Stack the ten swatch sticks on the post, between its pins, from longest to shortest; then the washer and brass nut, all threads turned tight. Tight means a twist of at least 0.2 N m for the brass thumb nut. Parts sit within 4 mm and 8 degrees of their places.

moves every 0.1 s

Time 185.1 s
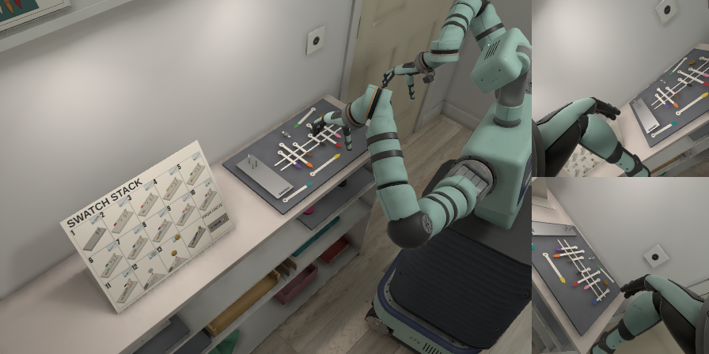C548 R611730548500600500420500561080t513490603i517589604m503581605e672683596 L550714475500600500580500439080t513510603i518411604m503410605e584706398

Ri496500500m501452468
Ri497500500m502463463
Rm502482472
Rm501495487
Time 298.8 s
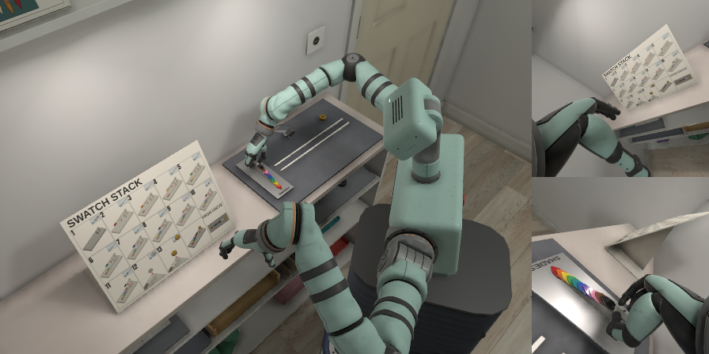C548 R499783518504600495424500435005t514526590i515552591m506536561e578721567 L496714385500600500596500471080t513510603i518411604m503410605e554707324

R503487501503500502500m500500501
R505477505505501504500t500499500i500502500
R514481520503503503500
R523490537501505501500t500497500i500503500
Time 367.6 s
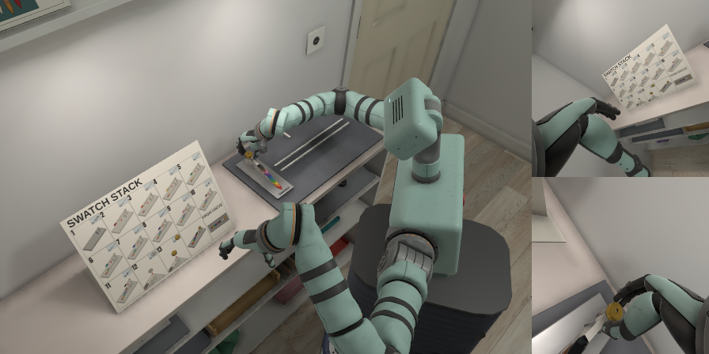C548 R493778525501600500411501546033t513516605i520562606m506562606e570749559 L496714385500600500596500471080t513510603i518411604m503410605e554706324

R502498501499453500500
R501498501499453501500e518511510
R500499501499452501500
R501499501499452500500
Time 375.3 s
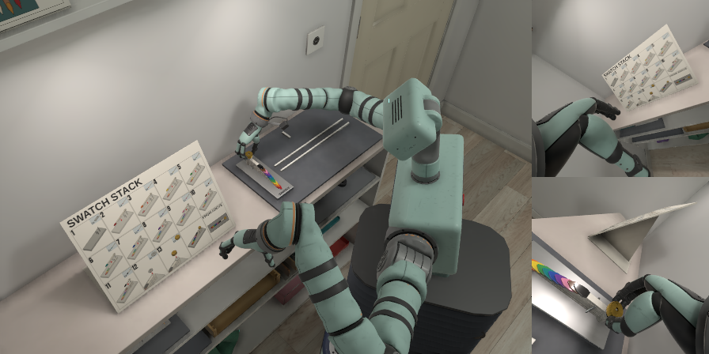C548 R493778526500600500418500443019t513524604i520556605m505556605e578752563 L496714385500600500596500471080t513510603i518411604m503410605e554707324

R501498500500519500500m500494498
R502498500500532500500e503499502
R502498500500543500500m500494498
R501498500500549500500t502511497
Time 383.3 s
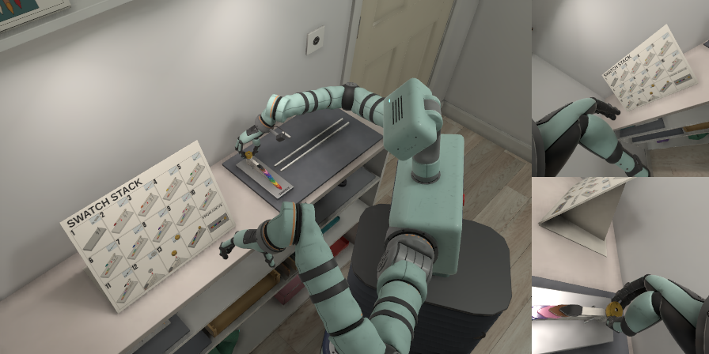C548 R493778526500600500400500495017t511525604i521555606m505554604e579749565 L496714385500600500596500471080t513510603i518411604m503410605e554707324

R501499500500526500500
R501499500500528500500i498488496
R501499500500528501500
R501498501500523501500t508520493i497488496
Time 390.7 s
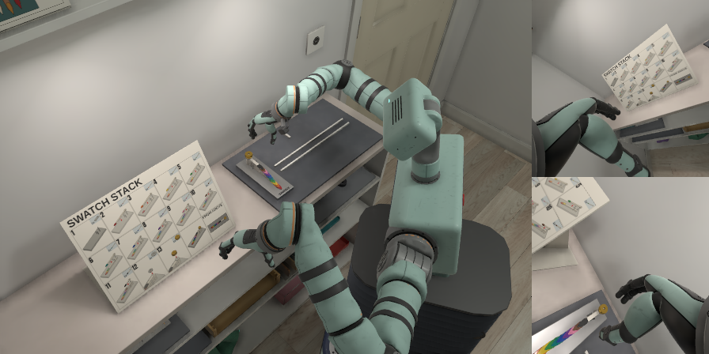C548 R504748513500600500411500546049t512508605i520570605m505571606e569723560 L496714385500600500596500471080t513510603i518411604m503410605e554707324

hold
hold
hold
hold
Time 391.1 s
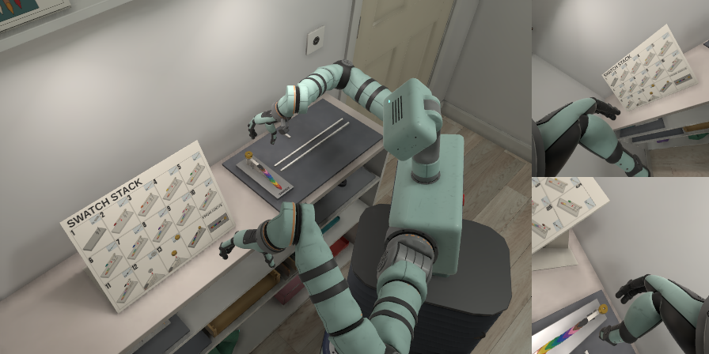C548 R504748513500600500411500546049t512508605i520570605m505571606e569723560 L496714385500600500596500471080t513510603i518411604m503410605e554707324

hold
hold
hold
hold
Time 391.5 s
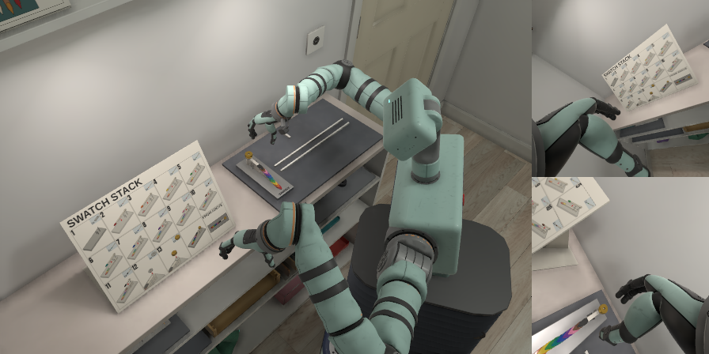C548 R504748513500600500411500546049t512508605i520570605m505571606e569723560 L496714385500600500596500471080t513510603i518411604m503410605e554707324

done
